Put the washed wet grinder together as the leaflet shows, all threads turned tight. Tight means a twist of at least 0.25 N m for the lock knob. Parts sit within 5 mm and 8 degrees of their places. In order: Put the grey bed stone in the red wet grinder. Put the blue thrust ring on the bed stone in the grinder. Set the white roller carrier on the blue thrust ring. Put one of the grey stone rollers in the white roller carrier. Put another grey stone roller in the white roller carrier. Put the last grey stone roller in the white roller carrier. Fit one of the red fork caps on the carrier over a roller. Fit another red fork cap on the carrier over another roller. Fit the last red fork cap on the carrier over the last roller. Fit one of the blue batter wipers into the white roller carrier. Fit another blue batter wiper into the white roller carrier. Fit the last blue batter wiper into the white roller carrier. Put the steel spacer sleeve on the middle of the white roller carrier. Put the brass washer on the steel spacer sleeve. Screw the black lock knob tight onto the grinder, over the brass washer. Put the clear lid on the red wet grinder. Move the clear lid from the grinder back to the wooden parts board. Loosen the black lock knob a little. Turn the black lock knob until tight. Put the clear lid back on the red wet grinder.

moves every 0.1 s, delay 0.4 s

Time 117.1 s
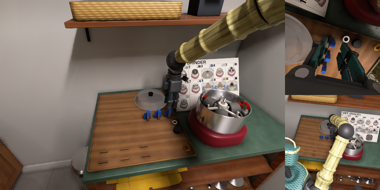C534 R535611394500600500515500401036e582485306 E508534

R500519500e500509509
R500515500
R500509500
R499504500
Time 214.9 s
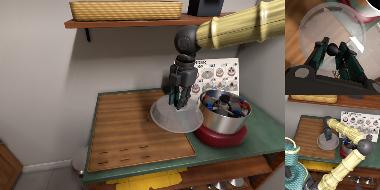C534 R535581356500600501562501422028e623487281 E508534

R555485522e522518486
R551489536e513515500
R546493544e505511510
R540497548e499508518
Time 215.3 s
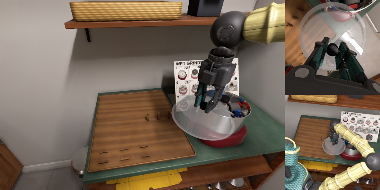C534 R555572343500600501562501422028e642492261 E508534

R534500548e496506522
R527502542e495505522
R520505534e495505519
R511510521
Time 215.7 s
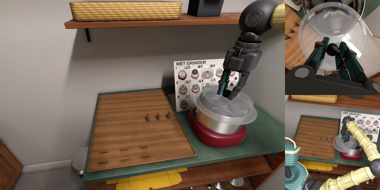C534 R578567356500600500562500422028e649499259 E508534

R505515511
R502517505
R501516502
R500510500
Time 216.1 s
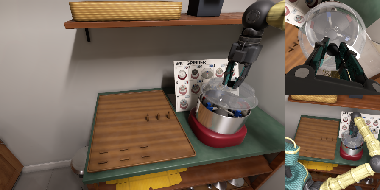C534 R590568373500600500562500422028e647502267 E508534

hold
hold
hold
hold
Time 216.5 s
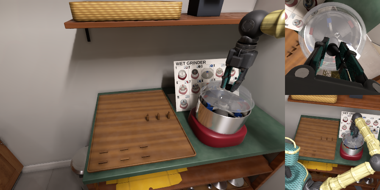C534 R592574377500600500562500422028e647503270 E508534

hold
R499504500
R499509499e503505502
R500511499e504506502
R500510500e502504502
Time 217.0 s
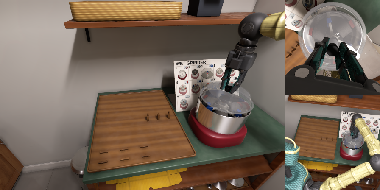C534 R592576376500600500562500422028e647504270 E508534

R499507500e501502502
R499505500e500501501
Re500501501
hold
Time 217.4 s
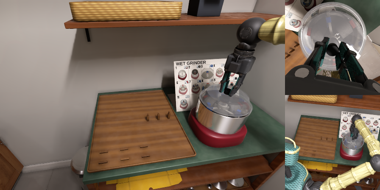C534 R592580376500600500562500422028e648505271 E508534

hold
R500501500500500500520
hold
hold
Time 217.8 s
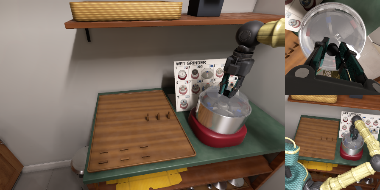C534 R592582376500600500562500422028e648506271 E508534

R499500500
hold
hold
hold
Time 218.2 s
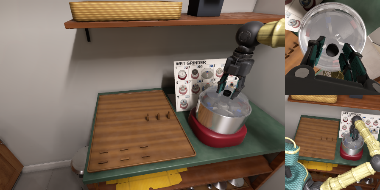C534 R592582376500600500562500422048e648506271 E508534

hold
hold
R499499500
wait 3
R500490498500500500532
R503479496
R512474486e508498481
R523474474e517504469
R534474464e524509458
R540475458e527514452
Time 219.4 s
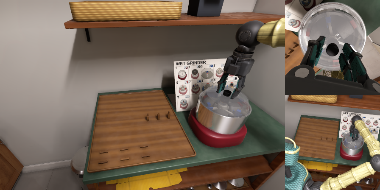C534 R592581376500600500562500422050e648505271 E508534

R540478455499500500500e527519450
R539481455e525523453
R536486460e522525459
R531492467e519525468
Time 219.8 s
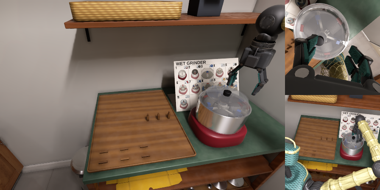C534 R602569366500600501562501422080e655507258 E508534

R521501477e516527481
R512506486e513526492
R505506494e507516500
R501502498
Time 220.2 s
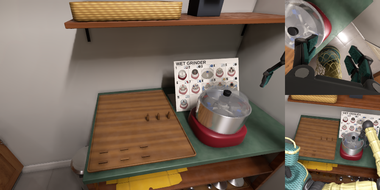C534 R617561349500600501562501422080e666517237 E508534

hold
hold
R493501508500499500468
R485504516500498500500
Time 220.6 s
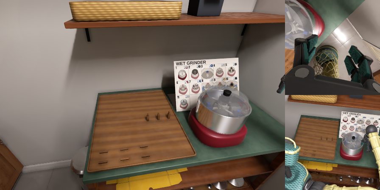C534 R625562340500600500562500422080e672527231 E508534

R476506525500496500500
R469507531500494500500
R464508537500492500500e480477540
R463510540500491500500e479481544
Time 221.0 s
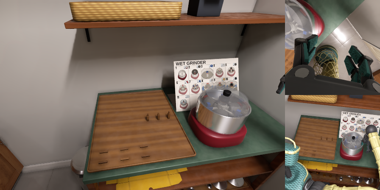C534 R624562341500600500563500422078e671526233 E508534

R463511540500491501500e477483543
R465509537501492501500e477486540
R470507531501494500500e480490534
R475506526501495500500e484493528
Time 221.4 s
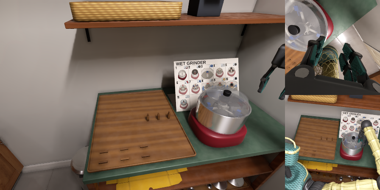C534 R614565352500600499568499427048e664516246 E508534

R482505519501497501500
R488503512501498501500
R494501506
hold
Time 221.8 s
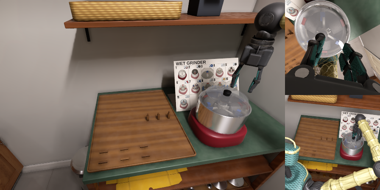C534 R598569370500600499577499436048e654509265 E508534

hold
hold
R500508499
R500516499
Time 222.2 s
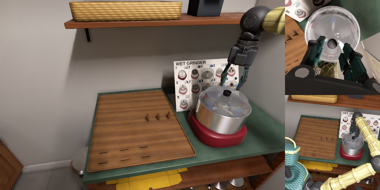C534 R592571377500600499579500439048e650508271 E508534

R500519500
R500518500e504508503
R499514500
R499509500
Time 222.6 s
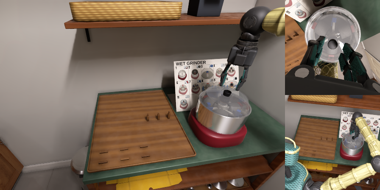C534 R592572377500600500579500439048e650508271 E508534

R499504500
hold
hold
R500499500500500500460
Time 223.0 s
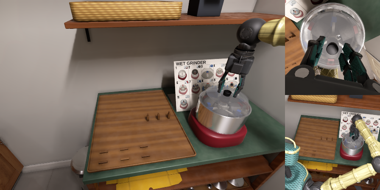C534 R592580376500600500579500439048e651511272 E508534

R499499500500500500460
R499500499500500500460
R499500499500500500471
hold
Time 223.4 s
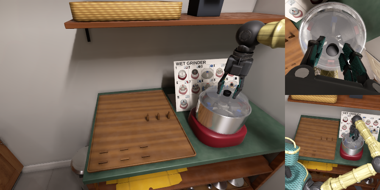C534 R592582377500600500579500439048e651511273 E508534

hold
hold
hold
R500493500
R499486500
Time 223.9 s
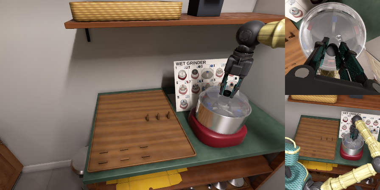C534 R592581376500600500579500439028e652511272 E508534

R499479499
R498474498e498494496
R497470494e499493493
R495469485e499491487
R488471469500501500500e503491478
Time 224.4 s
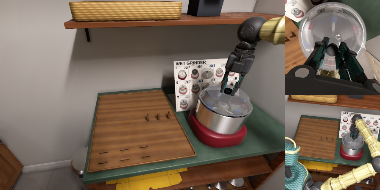C534 R592578376499600500579500439028e651510272 E508534

R480476454e507492471
R473484446500502500500e508493470
R468492444499503500500e506494473
R462499448e500492480
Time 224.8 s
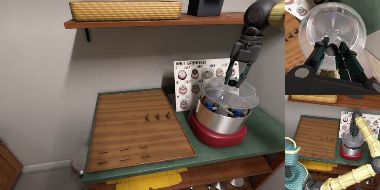C534 R591567373499600500579500439028e650507268 E508534

R456505456499502501500e494489490
R450513471499503501500e486484505
R447519487499503500500e476480520
R447525508499503500500e468480535
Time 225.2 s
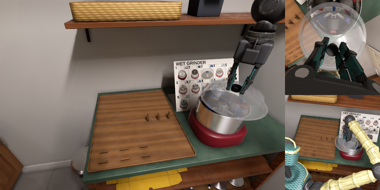C534 R580560351500600501577501437028e653503255 E508534

R449528525499503501500e463483546
R455527538500503501500e461488551
R461526546501503501500e461495552
R465525550501503501500e462500551
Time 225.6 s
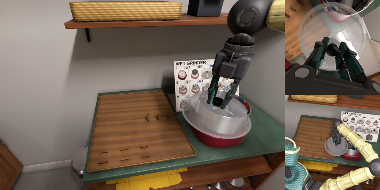C534 R556566338501600500575500433028e647496257 E508534

R469525553501503501500e462505549
R472524556501503501500e463509547
R474523557501503501500e464513546
R477522558501503500500e464516544
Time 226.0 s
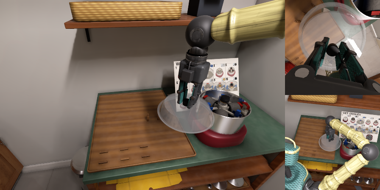C534 R538577355500600499571499430028e630491278 E508534

R478522559501503500500e464519542
R479522560502503500500e464522541
R481521561502503500500e465525539
R483521561501503500500e464528538
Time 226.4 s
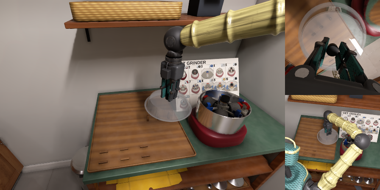C534 R526587379499600498568499427028e613494300 E508534

R484521560501502500500e464531536
R485519557502502500500e465532532
R488517552502502500500e467531527
R492515541e474527521
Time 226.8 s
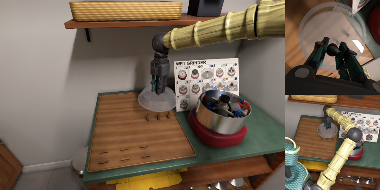C534 R518596406500600499565499424028e597504318 E508534

R494516530
R497523516
R499530505
R500528500
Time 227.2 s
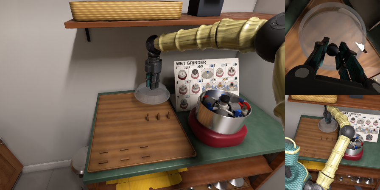C534 R512604429499600499563499422028e582518332 E508534

R500520500
R500510500e503507503
Re503504501
hold
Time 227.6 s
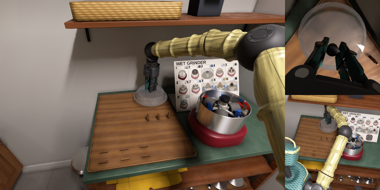C534 R511615435499600500562500422028e576526338 E508534

hold
R500500500
R500502500
R500504500
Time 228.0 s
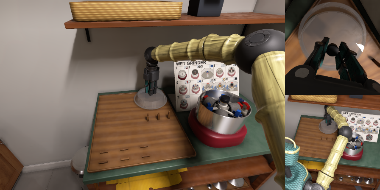C534 R511619435499600500562500422028e577528339 E508534

R500505500
R500505499
R500504499
R500503500
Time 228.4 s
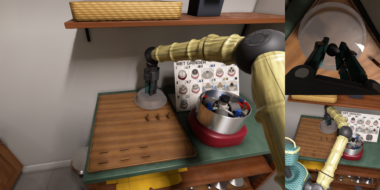C534 R511620435499600500562500422028e577529339 E508534

hold
hold
hold
R499501500500500500513
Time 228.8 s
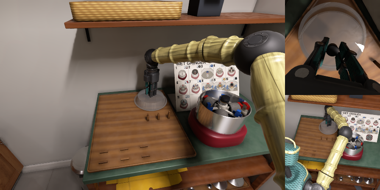C534 R511622435499600500562500422028e577530339 E508534

hold
hold
R500500500
hold
hold
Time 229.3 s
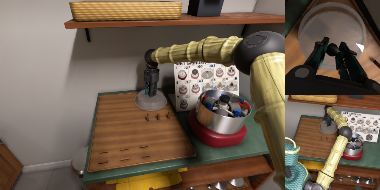C534 R511622435499600500562500422032e576530340 E508534

R499487500
R499475500
R500471498e502489495
R503474495e506489494
R511478487500502500500e515482488
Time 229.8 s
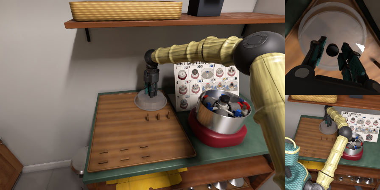C534 R511622435499600500562500422042e576530340 E508534

R519480475500505500500e525476482
R528479463500508500500e535469474
R536478457500510500500e542466467
R540479454499512500500e544468463
